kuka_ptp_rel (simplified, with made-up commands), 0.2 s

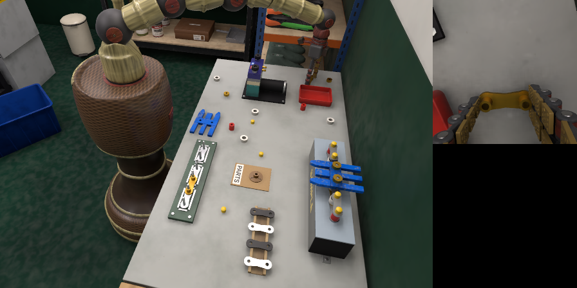R joints -21 69 10 34 0 66 42, 813 307 827, 0 0 -100, 35 94 0, 62. Torso joints 222. Base. Camera 562 -970 1623, -11 69 -72, 99 16 0

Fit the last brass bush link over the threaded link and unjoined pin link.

PTP_REL {A1 0.02, A2 -1.75, A3 0.27, A4 1.10, A5 0.00, A6 0.36, A7 -0.02}
GRIP(53.3)
